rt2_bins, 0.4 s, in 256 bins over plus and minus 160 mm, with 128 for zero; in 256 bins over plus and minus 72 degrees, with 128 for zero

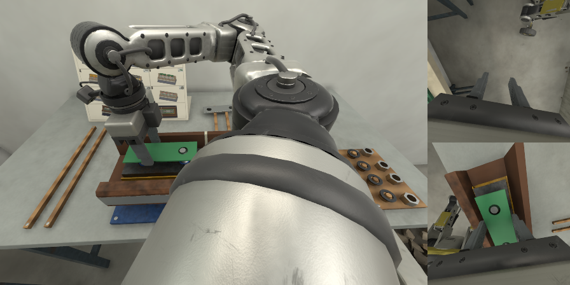R 286 -257 165, -5 0 -100, 34 -94 -2, 56. L 301 440 231, -1 0 -100, -100 0 1, 44. Base. Head -70 47. Camera 67 -75 452, 23 -64 -73, -94 -34 0

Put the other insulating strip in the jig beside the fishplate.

0 128 128 107 128 128 128 148 128 128 128 128 128 128 153 128 128 128 128 128
